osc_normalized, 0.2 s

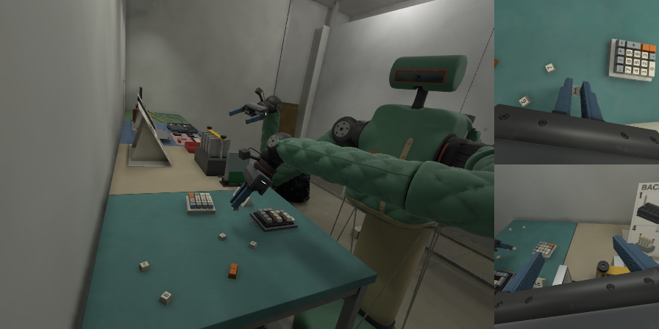R 563 -468 295, 93 13 -35, 18 -98 12, 110. L 758 -88 85, 49 -17 -85, -33 -94 0, 14. Base. Camera 1094 442 391, -54 -80 -28, -84 51 15

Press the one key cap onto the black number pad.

[0.000, 0.000, 0.000, 0.000, 0.000, 0.000, -1.00, -0.343, 0.082, -0.007, 0.005, 0.002, 0.114, 0.80, 0.000, 0.000, 0.000]
